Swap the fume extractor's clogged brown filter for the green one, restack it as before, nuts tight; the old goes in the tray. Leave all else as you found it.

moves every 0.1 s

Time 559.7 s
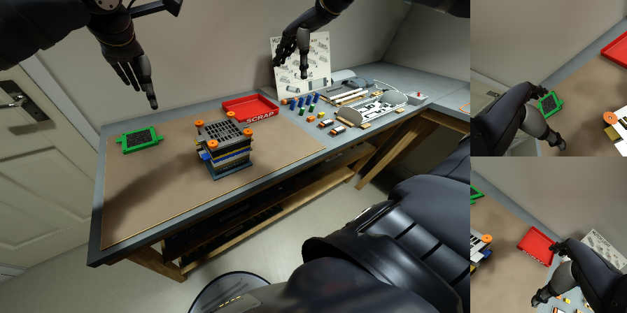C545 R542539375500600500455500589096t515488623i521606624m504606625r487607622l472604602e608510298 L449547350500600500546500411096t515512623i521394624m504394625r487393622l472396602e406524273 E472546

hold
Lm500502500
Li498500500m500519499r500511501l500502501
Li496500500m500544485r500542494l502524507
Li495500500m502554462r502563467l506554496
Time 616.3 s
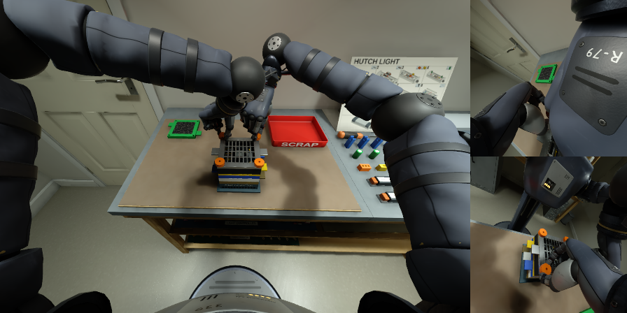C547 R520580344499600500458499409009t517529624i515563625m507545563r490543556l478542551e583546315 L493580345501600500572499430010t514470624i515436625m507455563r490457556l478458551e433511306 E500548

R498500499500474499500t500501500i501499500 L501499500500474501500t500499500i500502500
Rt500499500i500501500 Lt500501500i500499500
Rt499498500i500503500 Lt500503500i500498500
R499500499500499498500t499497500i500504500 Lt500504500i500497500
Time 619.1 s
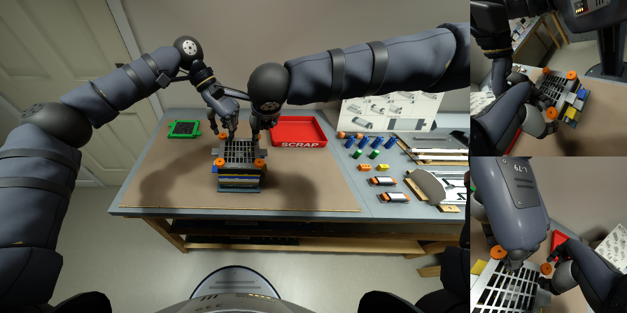C547 R520580344499600500535500594021t515522625i515572625m506543574r491540566l479539560e591516301 L493580345500600499424501566022t515479624i515428626m506457574r490460566l478461560e417550314 E500548

R499500499499555499500t500511500i501489501 L500499500501555500500t500498500i500504499e552491515
R500500499499545499500t500503500i501498500 L501499500501544501500t501493499i501508498m500500499r500500499l501500499e542489509
R500501499499523499500t501507498i501493498m500500499r500501499l500501499 L501500500501523501500t500496500i500506500m500500501r500501500l501500500
Rt501511497i501488496m500500497r500500498l500500498 Li500503500
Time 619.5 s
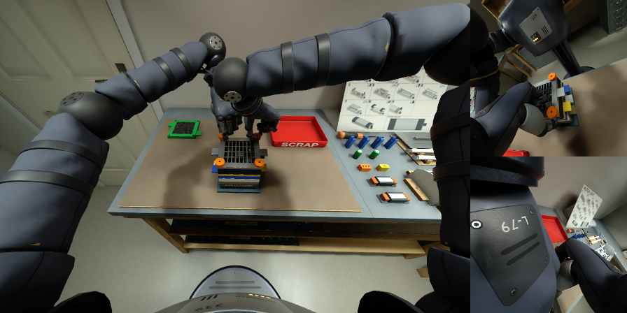C547 R520580344500600500577499564010t516530624i516566625m506543573r491540565l479539559e575513306 L494580345501600500467501594011t515472624i515435626m506457574r490460566l479461560e433547318 E500548

R499500498500501500500t501510497i501490497r500500497l501500497 Lt500501500i500499500m500500501
Rt500505499i501494499m500500497r500500497l501500497 Lt501495498i501504498m500500498r500499499l500500499
Rt500505499i501492498m500500497r500500497 Lt501489497i501510497m500500497r500500497l500500497
R499499499500489500500t499504499i500493498m500500497r500500497l500500498 L499500500500489501500t501488497i501512497m500500497
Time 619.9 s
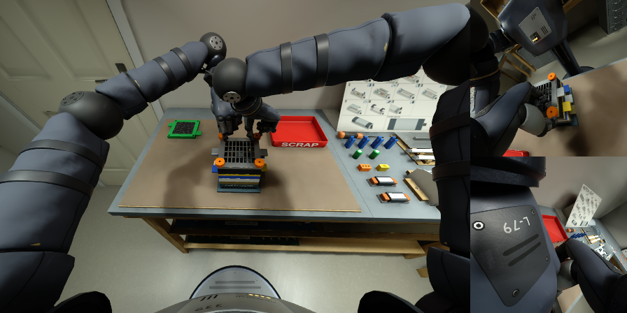C547 R520580344500600501576499565009t516531624i516567626m506544569r491540561l479539556e575513306 L494580345500600500465500594010t515471624i515436625m506456572r490460564l479461558e433547318 E500548

R500499499500468500500m500500497l500500498 L499500500500468501500m500500497r500500497l501500497e471499494
R500499499500452500500t499506499i501491498m500500497r499501498l500500498 L499499499500452500500t501488497i502513496m500500497r500500497
R500499499500445500500t500508498i502489498m500500497r499501498l500501498e551511486 L499499499500446499500m500500497r500500497l501500498
R500499499500445500500t500509497i502488497m500500497l500501498 L500500500500445499500t502488497m500500497r500500497l500500498
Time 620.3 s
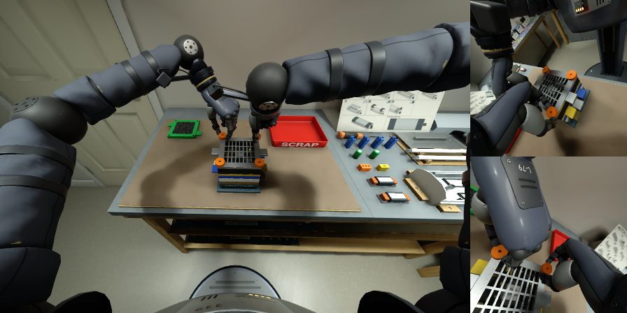C547 R520581344500600500515500599009t515530624i515566626m506544565r490540559l479540553e591516302 L493580345499600500412499548009t514471624i515437625m506456569r491460561l479461555e416547314 E500548

R500499499500446500500t500511496i502487496m500501498r500501498 L500500499500446500500e457489478
R500499499500448501500t500512496i502486495m500501498l500501499 L500500499500448499500t503487497i502512497m500500497r500499497l500500498
R501499499501453501500i502486496l500501499e532522487 L500499499501453499500e473477479
R501499500501456501500m500501499r500501499 L500500499501457499500m500500497l500499498
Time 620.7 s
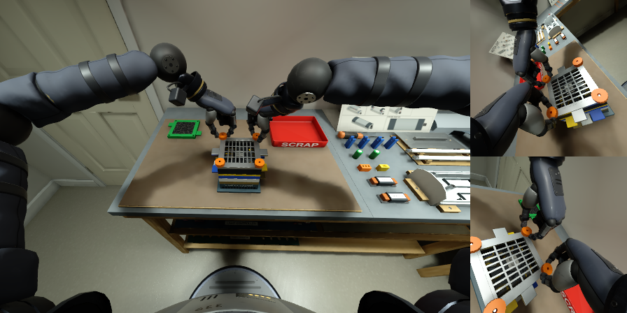C547 R520581344501600500444500583009t515530624i515565625m506545563r490541557l478541552e608526296 L493580345499600500403499476010t514471624i516437625m507456566r491460558l479461553e401540305 E500548

R500499500500458501500l500501499 L500500498500458500500e492470486
R500499501500459501500 L500500499500459500500m500499498r499499499
R501499501501459500500t500511497i502490497r499501499 L501500499500459500500
R501499501500458500500t500513497i502490497 L501500499500458500500t504488497m500499499r499499499l500499499e514469497
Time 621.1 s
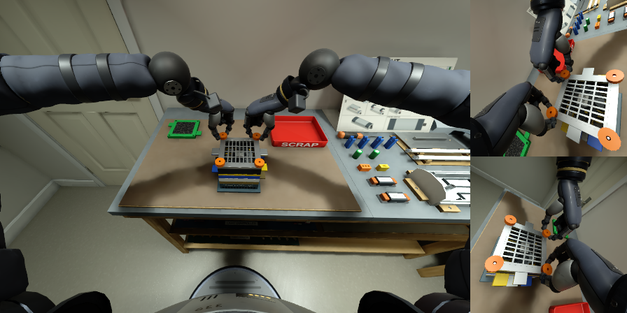C547 R520581344500600500406500535010t516530624i516564625m506545563r490542556l478542551e611535297 L493580345500600499435500424010t513471624i516436625m507455563r490459557l479460552e400528301 E500548

R500499501500457500500t499514496i502489496 L501500499500457500500
R500499501500453500500i501489497r500501500 L501500499500453501500e533470505
R499500501500449500500 L501500499500449501500t505488497r500498499l500499500
R499500501500446500500 L501500499501446501500e550476510
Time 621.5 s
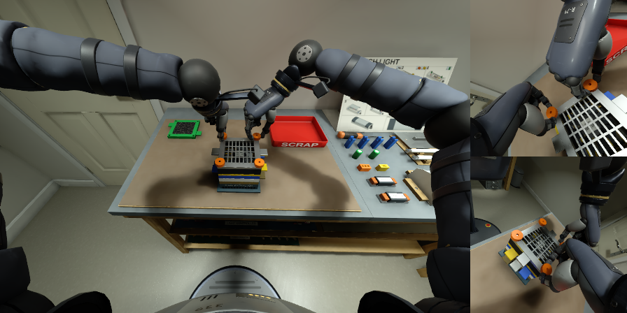C547 R520581344500600500407500464010t517529624i516564625m506545563r490543556l478542551e602544305 L493580345501600499503499400010t513471624i516436625m507455563r490457556l478458551e413516302 E500548

R499500501500445500500 L501500499501445501500
R498500500500444500500 L501500500500445501500e555489510
R498500500500444499500t497513496e447497519 L502500500500445500500
R498500500500457499500t498507498i501494498e459492512 L502500500500457501500t503494498i501506498
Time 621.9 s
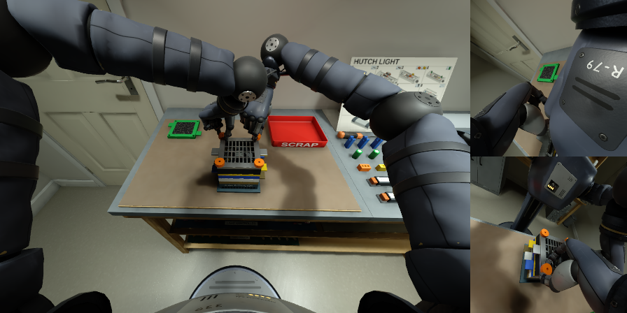C547 R520580344499600500462499407010t517529624i515564625m506545563r490543556l478542551e582546315 L493580345500600500574500433010t514470624i516436625m507455563r490457556l478458551e435511306 E500548

R497500500500479499500t499500500i500501500 L501500500500479501500t501500500i501500500
Rt500499500i500502500 Lt500502500i500499500
Rt499498500i500503500 L501500500t500503500i500498500
R499500499t499497500i500504500 Lt501504500i500497500
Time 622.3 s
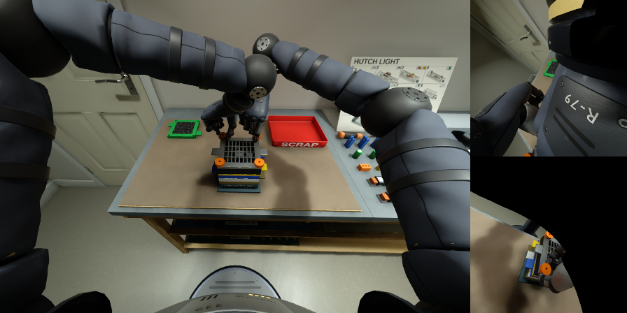C547 R520580344499600500472499404015t518526624i516567625m506545563r490543556l478542551e577544316 L493580345500600500581500441014t513473624i516433625m507455563r490457556l478458551e440511307 E500548

Rt498495500i500505500m500499503r500499502l500499501 Lt501506500i500494500m500501503r500501502l500501501
Rt497495500m500499506r500500504l500500503 Lm500501507r500504503l501502505
Ri499503500m500500506r500499504l500499503 Lm500502507r500501505l500501503
Rt498499500m500500506l501498506 Lm500500506r500501504l501501505
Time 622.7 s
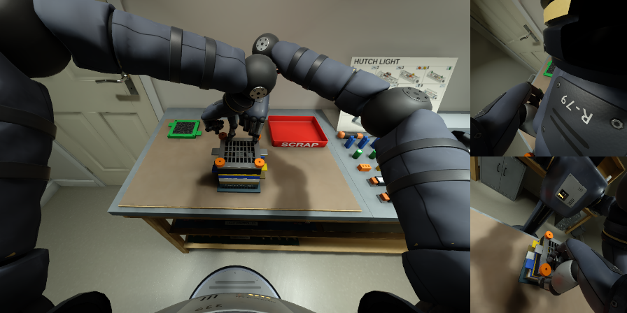C547 R520580344500600500472500404022t516521624i515571625m506544569r490542560l478541554e577544316 L493580345500600500581500441021t514478624i516428626m507457570r490459560l478460555e440511307 E500548

Rm500499505r500497504 Lm500500504r500499505l501501504
R500500500500512500500m500500502r500498504l500500503 L500500500500512500500m500500503
R500499500500534500500m500500502r500499505l500500502e528500493 L500500500500534500500t501500501i499500500r500500503l500501502
R501499500500550500500m500500502r500500502 L500499499500550500500m500500501r500500502e456500492
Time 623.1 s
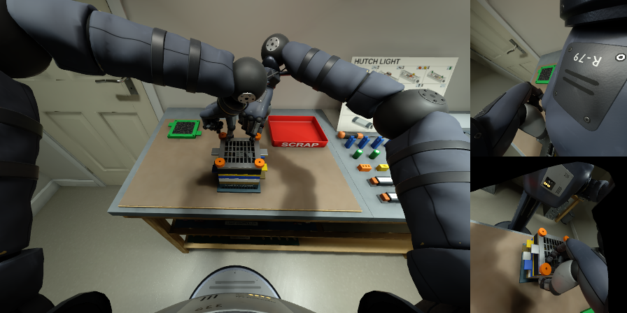C547 R520580344500600500442500419022t515521624i515572625m506544573r490540565l478540559e583544314 L494580345500600500556500417021t515479624i515428626m507457573r490459564l478461559e434511306 E500548

R500499499500554500500r500500502 L499499499500554500500t501500500l500500501
R500499499500555500500e547495476 L499499499500555499500r500501501e447513489
R500499500500555501500 L499500500500555499500
R500499500500553501500e537485473 L499500500500552500500
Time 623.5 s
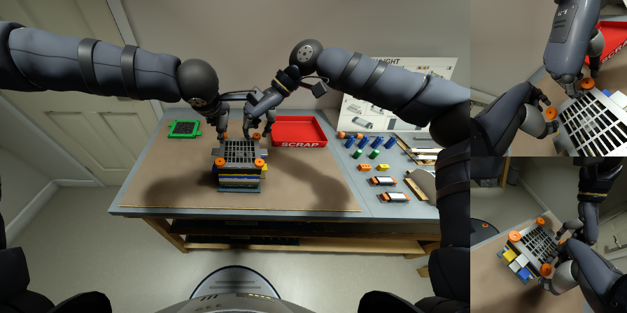C547 R520580344501600499401501488021t515521624i515572625m506543574r490540566l478539559e603542305 L493580345500600500477500403021t515478624i515427626m507457574r490460566l478461559e412516302 E500548

R500499500500548501500e526477476 L500500500500547500500
R500499500501544501500e516471479 L500500500500544499500
R500500499501542501500 L499500500500543499500
R500499499500541500500 L500500501500541499500
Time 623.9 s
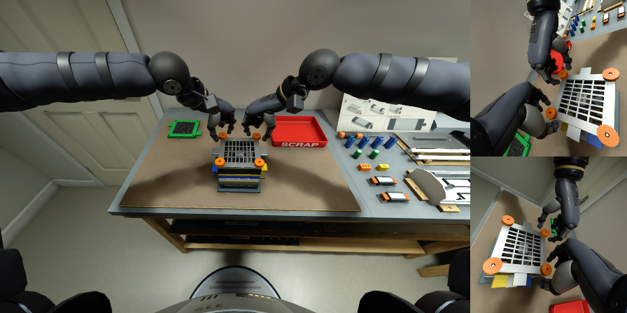C547 R520580344500600500414500552021t515521624i515572625m506543574r490540566l478539559e611531296 L493580345500600500422500438021t515478624i515427626m507457574r490460566l478461559e400526300 E500548

R500499500499541500500 L500500501500540500500e495541511
R499500500500541501500 L500500500500541500500e503551517
R499500500500541500500 L499501500499541500500e511543517
R499500500500544500500 L499501501500544500500
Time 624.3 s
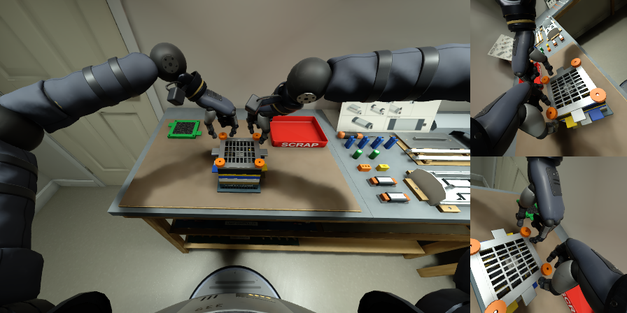C547 R520580344500600500461500592021t515521624i515572625m506543574r490540566l478539559e606519294 L493580345500600500400500494021t515478624i515427626m507457574r490460566l478461559e401544306 E500548

R500500500500549500500 L500501500500549500500
R500499500500552500500 L501500500500552500500
R500500501500554500500 L501500500500554500500e544500519
R499501500500555500500t500509500i500493500 L500500500501554500500t500492500i500509500
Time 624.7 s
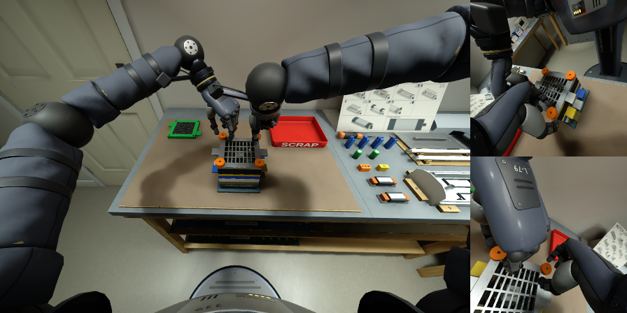C547 R520580344500600501537499593021t515522624i515572625m506543574r490540566l478539559e588511299 L493580345501600499426501567021t515478624i515428626m507457574r490460566l478461559e417550314 E500548

R499500499499555500500t500511500i501489500e448492513 L500500500501555500500t500498500i500503500e551491514
R499500499499543500500t500502500i500496500 L500500500500543501500t500493499i501508498m500500499r500499499l501500499e542488509
R500500499499521500500t501504499i501496499m500500499r500500499l501500500 L501499500501520501500t500497500i501507500m500500501r500499500l501500500
Rt501508497i501492497m500500497r500500497l501500498 L500499500501505501500i500504500r500500501
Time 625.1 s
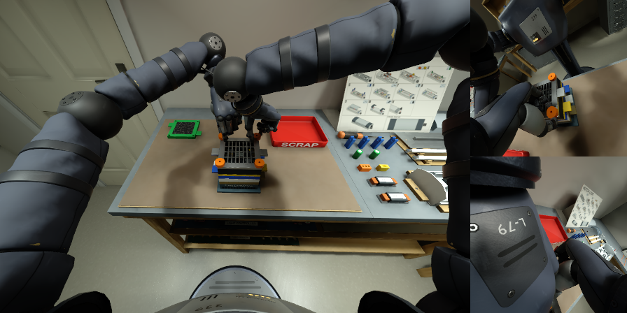C547 R520580344500600501577500564010t515529624i516566625m506544573r490540566l479539559e573508303 L493580345501600499466501594012t515473624i515435626m507457574r490459565l479461559e433547318 E500548

R499500498t501513496i502488496 Lt500499500i500501500r500500501
Rm500500497r500500497l501500497 L500500500t500493498i501506497m500500498r500500498l500500498
R499500499500488500500i501487496m500500497r500500497 L500500500501487501500t501488497i502511496m500500497r500500497
R500499499500466500500i501487497m500500497r500500497l501500498 L500500499501465501500t501488497i502512496m500500497r500500497l501500497e467501493
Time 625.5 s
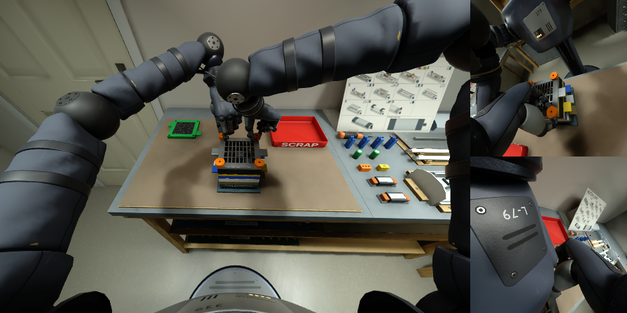C547 R520580344500600500567500574008t516531623i515565625m507544569r490540562l479540556e574508303 L494580345499600500453499588010t515472624i516436625m507457572r490460564l479461558e431547318 E500548

R500499499500450500500m500500497r500500497l500500498 L499500499500450500500t501487497i502513497m500500497r500500497
R500499499500445500500m500500497r500500497l500500498e552512487 L499499499500446499500i501512497m500500497r500500497l501500498e448499483
R500499499500446500500 L500500500500446499500t503487497m500500497r500500497l500500498
R500499499501447500500m500500497r500501498l500501498e547522486 L500500500500446499500t504487496m500500497r500500497l500500498e457489478
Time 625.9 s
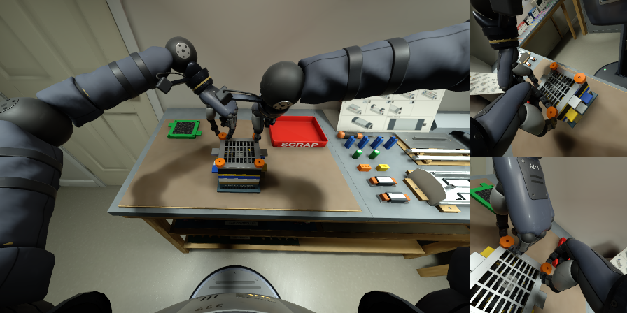C547 R520580344500600500492500600008t516531623i515565625m507544566r490539559l479540553e595514298 L493580345499600500404499527010t513472624i516437625m507456568r490460560l479461555e411546311 E500548

R499499500501450501500 L500500499500449499500t504489497i501509497m500500497l500500498
R500499500500455501500 L500500499500455499500t504493499i501505499m500500497r500499497l500499498e475477480
R500499500500458500500m500501498r500501499l500501499 L500500499500458499500t504491498i501506498m500500497l500499498
R499499500500459500500 L500500499500459500500t504489497i501507498
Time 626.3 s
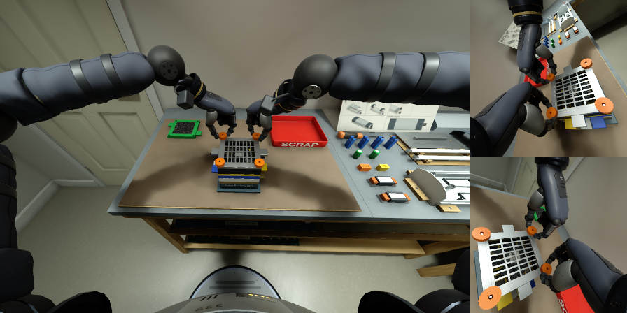C547 R520580344500600500431500573009t515530624i515564625m507544563r490541557l478541552e609524294 L493580345500600500408500460010t514472624i516437625m507456565r491459557l479460552e399536303 E500548

R499499500500459500500 L500500499500460500500t504488497i501509497m500499498r499499499l500499499e500470490
R500499500500459500500t500512497r499501499 L500500499500459500500t504487497i502511497
R500499499500458500500 L500500499500458500500r499499499l500499499e516470498
R499500499500457500500 L500500499500457500500t504487497i501512497r500498499e524469501
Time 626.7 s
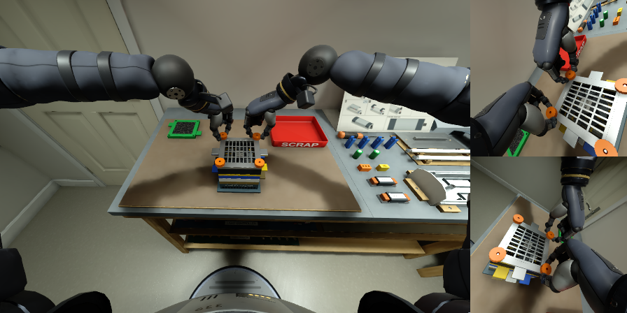C547 R520580344500600499402500519010t515529624i515564625m507545562r490542557l478541551e610535298 L493580345501600500448500414010t514471624i516436625m507455563r490458556l478459551e402524300 E500548

R499500500500454500500i502490497r500502499 L501500499500453501500
R500500500500449500500 L501500500500448501500e544473509
R500500499500445500500 L500500500500446501500
R499500499500444500500 L500500500500445501500e554483511
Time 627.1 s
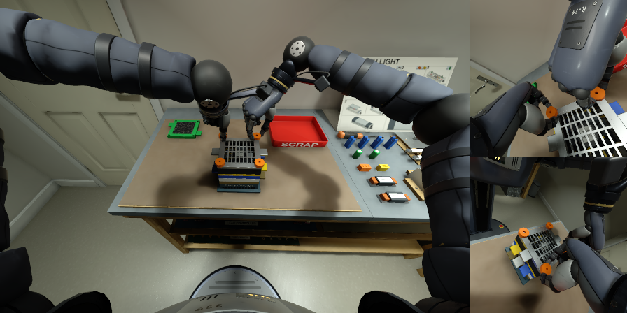C547 R520580344499600500416499445010t515529624i516564625m507545562r490543556l478542551e598543308 L493580345501600500523500403010t515470624i515436625m507456563r490457556l478458551e418513303 E500548

R499501500500445500500 L501500500500445501500
R499501499500445499500e449499518 L501500500499444501500e553496509
R499500499500457499500 L501499499499457501500
R499498499500479498500 L501498499500479501500
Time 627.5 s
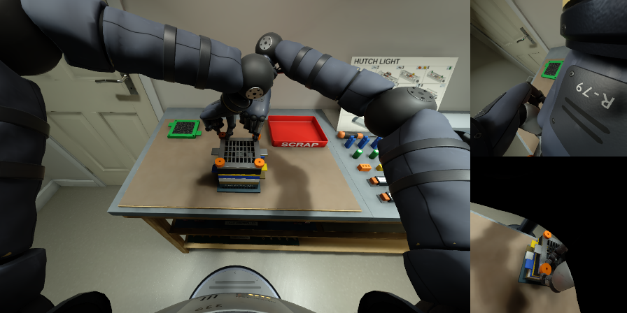C547 R520580344499600499470498405010t515529624i516563625m507545562r490543556l478542551e579544315 L493580345501600501579500439010t515470624i515436625m507456563r490457556l478458551e438510306 E500548

R499497499501494498500 L500497499
R499496499 L500496499
R499495499 L501495500t502490497i502512496
R500495499 L501494500t501495499i501507498
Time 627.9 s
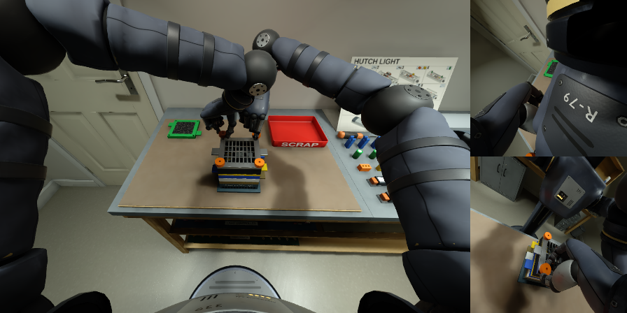C547 R520578344499600500472499404010t515529624i516563625m507545562r490543556l478542551e577543316 L493578345500600501581500441010t516471624i515436625m507456563r490457556l478458551e440510306 E500548

R500495499 L500495499t501496499i501506498r500500501l500500501
Li501505499m500500501
Lr500501501
Lm499500502r500501501
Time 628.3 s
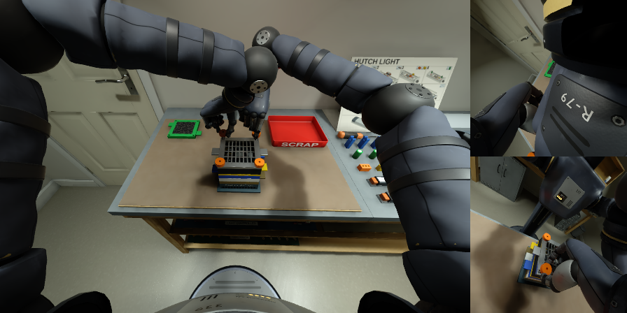C547 R520577344500600500472500404009t514530624i516564625m507545562r490543556l478542551e577542316 L493577345500600500581500441011t516472624i515436625m507456564r490458557l478458552e440509306 E500548

hold
Lt500494499i500506499m500500501l501501501
hold
R500498500500501500500t502513497 L500498500500502500500
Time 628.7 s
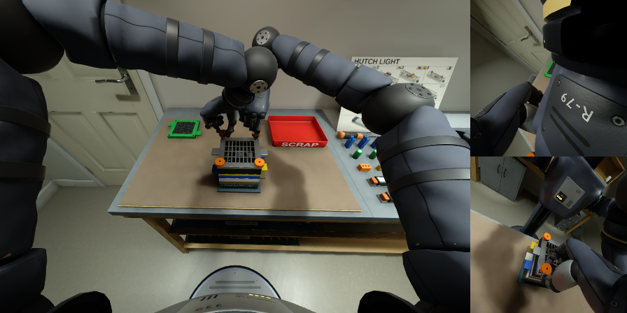C547 R520577344500600500472500404009t514530624i516564625m507545562r490543556l478542551e577542316 L493577345500600500580500441011t516471624i515436626m507456565r490458558l478459553e440509306 E500548

R500496501500504500500 L500494501500506500500
R500494502500508500500 L500493504500511500500
R499493504500512500500 L499494507500515500500
R498494507500514500500 L499495511500517500500
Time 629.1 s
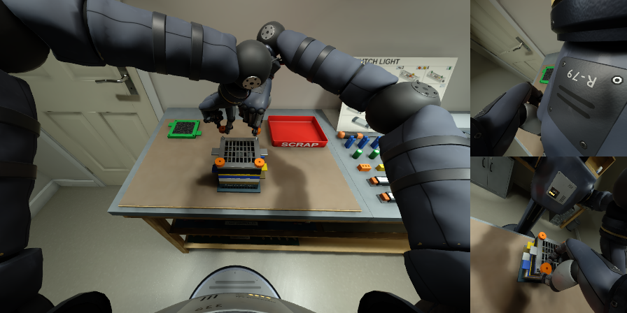C547 R519574345500600500459500409009t515530624i516565625m507545562r490543556l478542551e578542316 L493575347500600500568500427011t516471624i515436626m507456565r490458558l479459553e436509305 E500548

R498497511500514500500e502496499 L498497515500518500500
R498499514500514500500e500495499 L498500519500519500500i501507498
R497500515500514500500 L498501521500519500500
R496500516500513501500 L498500523500518500500t500493498i501508498e487506501
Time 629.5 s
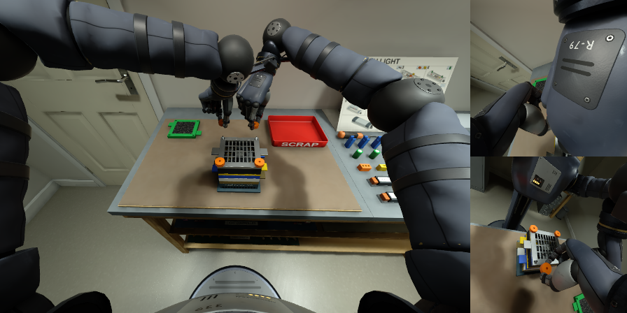C547 R518574351500600499440500420009t515530624i516565625m507545562r490543556l478542551e578540315 L493574356500600500545500411011t516472625i515436625m507456565r490458558l479459553e429511305 E500548

R496500518500513501500 L498499525501518500500i501507498e488506501
R496501520500514500500 L498500526501518500500e488509502
R496502521500514500500 L498500526500519500500t500491498i501508498m500500499l500499499e488511503
R496504521501514500500 L497500527500519500500t501490497i502510497r500499499e489511503
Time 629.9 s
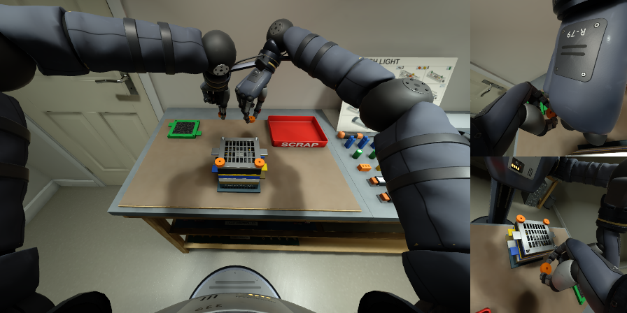C547 R517575360499600499425499434009t515530624i516565625m507545562r490543556l478542551e575541316 L492574367500600500518500402010t515471624i515436625m507456564r490458558l478459552e425515306 E500548

R496508520501514500500 L498501526500518499500t501488497i502511497
R496512517500514500500 L498502525501518499500t502487497i502513496m500499499r500499499
R497516514500514500500 L498504525501519500500t502486497i502514496l500500499
R498518511500514500500 L498508525500519500500t502486496
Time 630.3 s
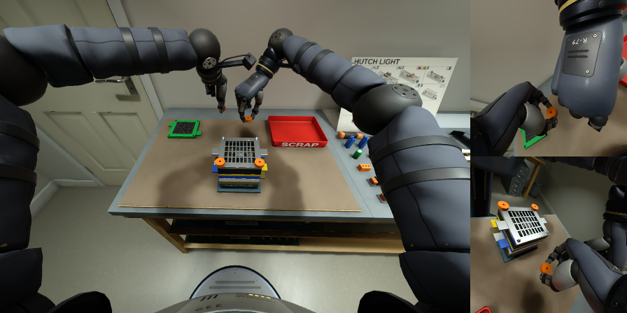C547 R515581368500600499412499452009t515530624i516565625m507545562r490543556l478542551e573543317 L491576379500600500489500401010t515471624i516437625m507455563r490457557l478458551e421522309 E500548

R499520508500514500500 L499512523500518500500t501488496i501512496r499500499
R499521505501513500500 L499516519501518500500t502486496i502514496
R500521503501513500500 L499520515501519500500
R500521501500514500500e518507496 L499523511500519499500t501488497i502512496
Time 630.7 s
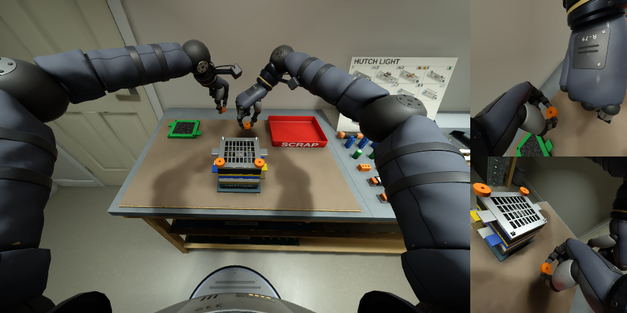C547 R515590370500600500404500471009t515530624i516565625m507545562r490543556l478542551e579548316 L491584387500600500462500407010t515471624i516437625m507455563r489457556l478458551e420531312 E500548

R500522500500514500500e518505495 L499525506500518499500t502486496i502514495
R500522500500514501500 L499526503501518500500e495520503
R500521499500514501500 L500527501501519500500t501488497i501511497m500500499
R500519500500514500500 L500525500500519500500t501492498i501507498
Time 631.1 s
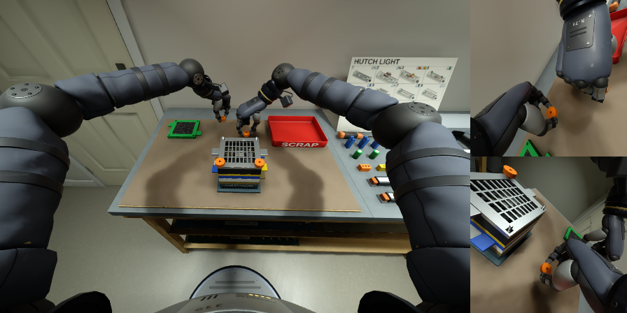C547 R515600370500600499400499492009t515530624i516565625m507545562r490543556l478542551e586550314 L490595388500600500438500422010t515471624i515437625m507455563r489457556l478458551e418541314 E500548

R500518500500514500500 L500525500500518500500t501493499i501506499m500500501l501500501
R500516500501514500500 L500523500500518500500t501494499m500501502r500500501
R500515499501514500500 L500521500500519500500
R500513499500513500500 L500518499500519500500r500501501
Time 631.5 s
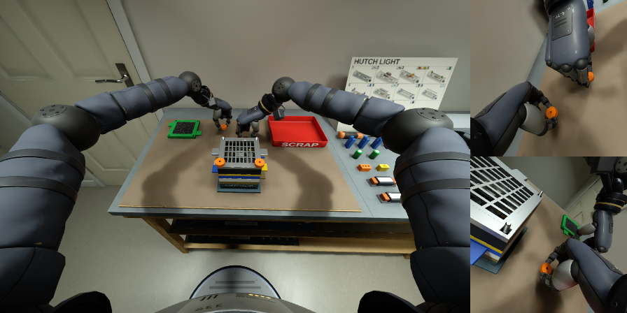C547 R515606370500600500401500511009t515530624i516565625m507545562r490543556l478542551e591552312 L491604388500600500421500439011t515471624i515436626m507456564r489457557l478459552e419552315 E500548

R500511500500513500500 L500516499500519500500t501493498i501507498l500500501
R500509500500512500500 L500514500501516500500t501494498
R500508500500508500500 L500511500501510500500
R500506500500504500500 L500508500500505500500
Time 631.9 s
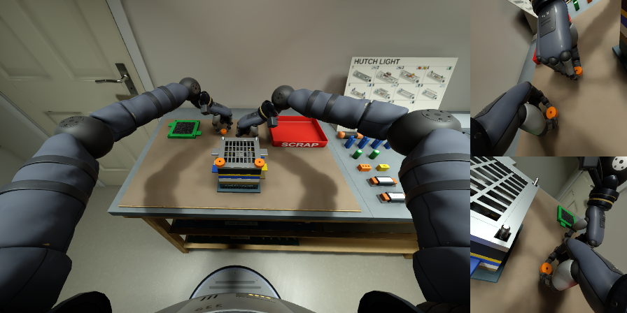C547 R515611370500600500404500528009t515530624i516565625m507545562r490543556l478542551e594552311 L490611388500600500409500459011t515472624i515437625m507456564r490458557l478459552e422559316 E500548

R500505499 L500506500m500500501
R500503499t501506498i501494498 L500504500t500497499i500503499
Rt500501500i500499500 Lt500499500i500499500m500500499
Rt500498500i500501500 Lt500501500i500498500m500500499
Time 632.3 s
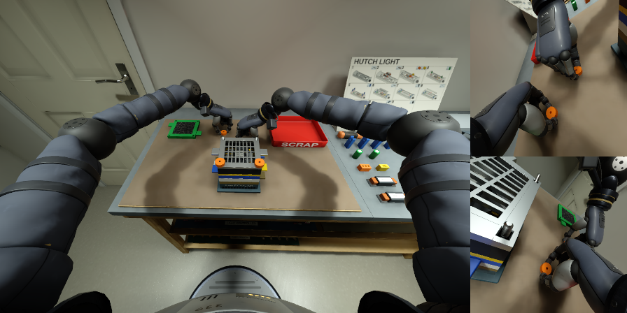C547 R515612370500600500404500529011t515529624i516566625m507545562r490543556l478542551e594553311 L490612388500600500408500460012t515473624i515435625m507456564r490458557l478459552e423560316 E500548

Rt500497500i500503500 L500500500t500503500i500497500
Rt500496500i500504500 Lt500504500i500496500
Rt500493500i500506500m500499503r500499502l500499502 Lt500505500i500494500m500500503r500500502l500500501
Ri500503500m500499507r500500504l500499504 Li500495500m500500506r500500503l501502503
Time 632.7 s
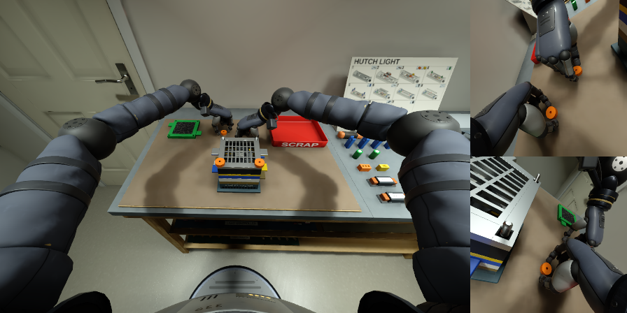C547 R515612370500600500404500529019t515524624i516571625m507544564r490543557l478541552e594553311 L490612388500600500408500460019t515477624i515430625m507456566r490458559l478459553e423560316 E500548

Ri500502500m500499509r500499504l500499503 Lm499501507r500501504l500501502
Rr500497504l501498503 Lm499500506r500500504l501502503
Rm499500505r500497504l501498503 Lm500500504r500500502l501502503
Rr500499505l501499503 Lr500500502l501501503
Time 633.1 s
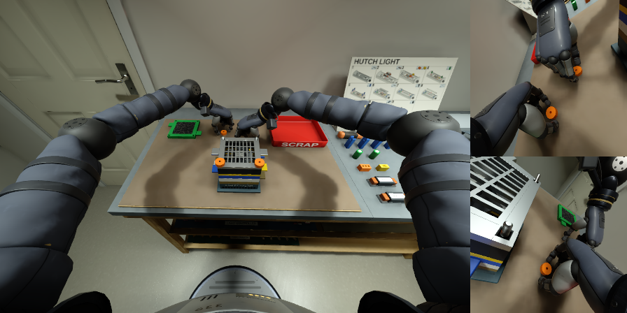C547 R515612370500600500404500529021t515521624i516572625m506543573r490540563l479539557e594553311 L490612388500600500408500460021t515479624i515428625m506457573r490458563l479462557e423560316 E500548

Lm500500502r500500502
Ri499500500r500500502l500500502 Ll500500501
Rr500500501 Lr500500501l500500501
Lr500501501l500500501
R500495500 L500494499e498493499
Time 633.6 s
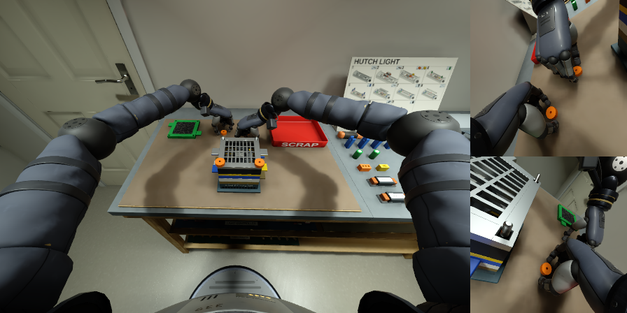C547 R515612370500600500404500529021t515521624i515572625m506543574r490540566l478538559e594553311 L490612388500600500408500460021t515479624i515428625m506457574r490459565l478462559e423560316 E500548

R501486499 L500483497r500501501
R502476496500502500500e506485496 L500471493
R504469492500504500500e510479493 L500463487500499500500
R507463489500506500500e513474490 L500457481500498500500
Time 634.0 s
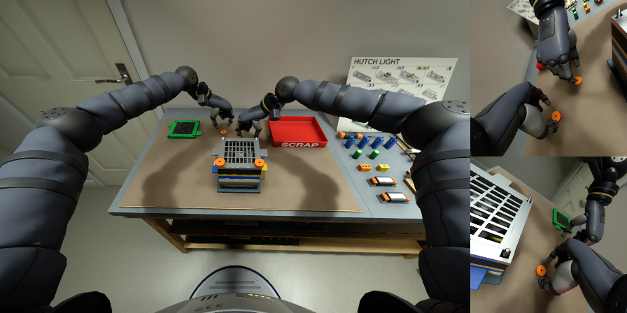C547 R516601367500600500406500533021t515521624i515572625m506543574r490540566l478538559e596547309 L491599384500600500409500459021t515479624i515428625m506457574r490460566l478461559e419553315 E500548

R509459485500507500500 L501454476500498500500
R510457482500508500500 L501454471500498500500e482470490
R510458479500508500500 L501457466499498500500
R510462474500507500500 L501466460499498500500
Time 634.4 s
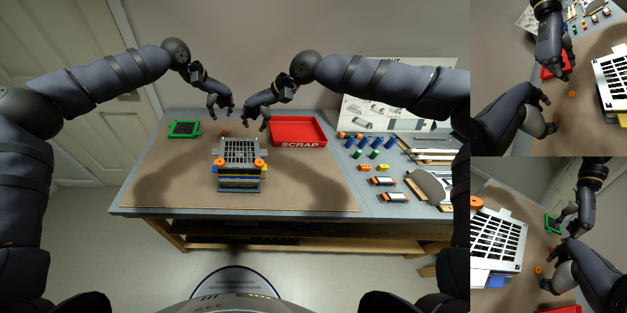C547 R520583359499600500410499544021t515521624i515572625m506543574r490540566l478538559e604535302 L491579371500600500410500456021t515479624i515428625m506457574r490460566l478461559e411541311 E500548

R509469468500507500500 L502478453
R508479461499507500500e520480476 L502488448500498500500
R506489456499507499500 L502496446
R502495453500507500500 L502500445499498500500e481489483
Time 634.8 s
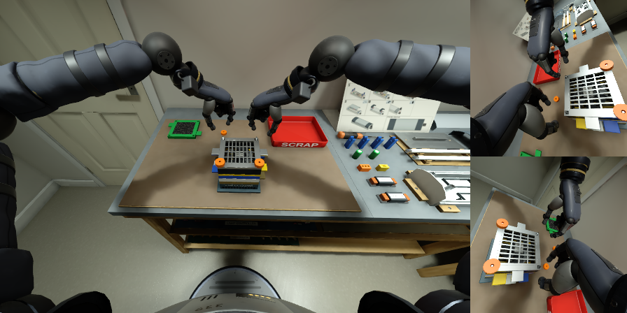C547 R523575341500600500415500553021t515521624i515572625m506543574r490540566l478538559e613527292 L492575348500600501411501454021t515479624i515428625m506457574r490460566l478461559e400536303 E500548

R499500453500507500500 L502502445499498500500e483489483
R496501456499508500500 L503501448499498500500e485491485
R493501462499508500500 L502501452499498500500e490492488
R492502469499506500500 L501501459e493494491
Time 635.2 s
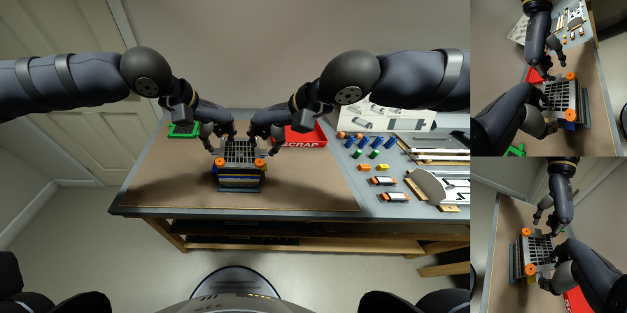C547 R521575323499600501422499563021t515521624i515572625m506543574r490540566l478538559e617522285 L492575326500600501413501451021t515479624i515428625m506457574r490460566l478461559e393531296 E500548

R492502476499504500500 L501501469499499500500e495494493
R494501485 L501501481
L501501492
hold
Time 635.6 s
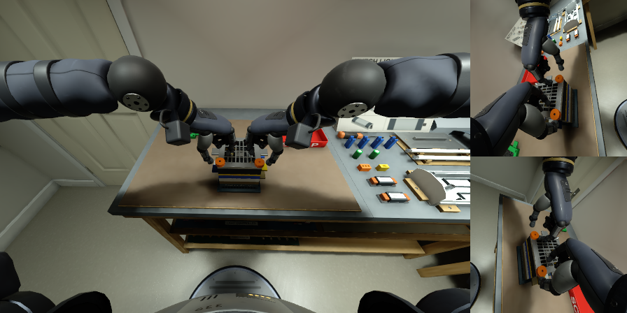C547 R519575318499600500424499565021t515521624i515572625m506543574r490540566l478538559e616520284 L493576318500600500413500450021t515479624i515428625m506457574r490460566l478461559e392529294 E500548

hold
R500500500
hold
hold
R500506500 L500505500
